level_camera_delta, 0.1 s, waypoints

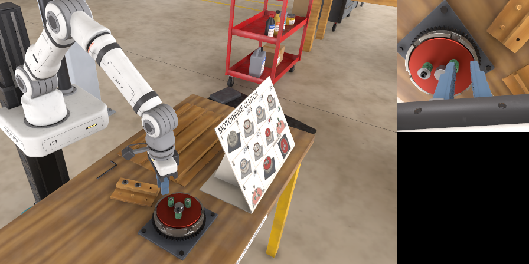R -81 672 687, 0 100 1, -42 -1 91, 20. Base. Camera 803, 2 57 82, 100 -3 0

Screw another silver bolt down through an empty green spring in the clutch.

R473500532501435500500
